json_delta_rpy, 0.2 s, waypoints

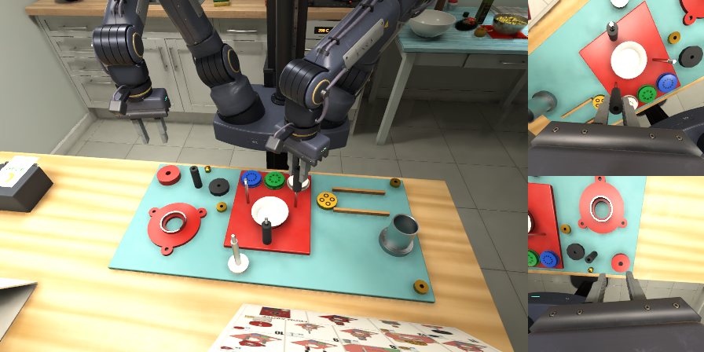R 397 -285 1044, 0 0 -100, 16 -99 0, 36. L 451 69 1010, 0 1 -100, -61 -79 -1, 21. Base. Camera 912 59 1495, -67 -10 -73, -12 99 -3

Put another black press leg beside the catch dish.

{"right": {"position": {"x": 0.2, "y": 0.1, "z": -0.1}}, "left": {"position": {"x": 0.8, "y": 0.6, "z": -29.7}, "rotation": {"roll": -0.1, "pitch": 0.0, "yaw": 0.0}, "grip": 0.00}, "base": {"forward": -0.1, "left": -0.1, "turn_left": 0.0}}
